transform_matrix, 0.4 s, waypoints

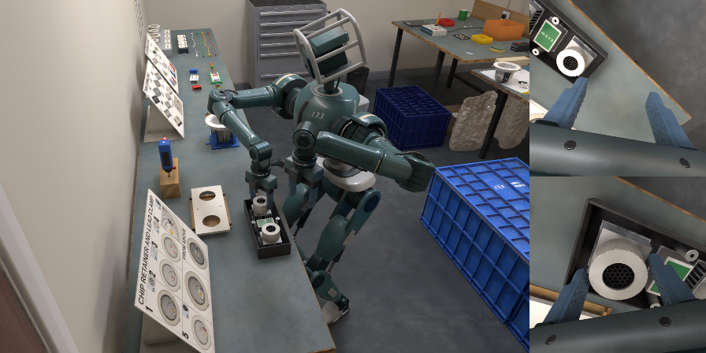R 360 70 74, 0 1 -100, -27 96 1, 68. L 359 300 243, -1 0 -100, -17 98 0, 67. Base. Camera 950 1037 971, -44 -70 -57, -85 53 0
right matrix: -0.962 -0.274 0.002 0.360 -0.274 0.962 0.008 0.070 -0.005 0.007 -1.000 0.074; gripper: 0.068
left matrix: -0.985 -0.173 -0.005 0.359 -0.173 0.985 0.002 0.300 0.005 0.002 -1.000 0.243; gripper: 0.067
base: 0.000 0.000 0.000

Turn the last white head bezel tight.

right matrix: -0.991 -0.137 0.003 0.360 -0.137 0.990 0.009 0.070 -0.004 0.008 -1.000 0.073; gripper: 0.050
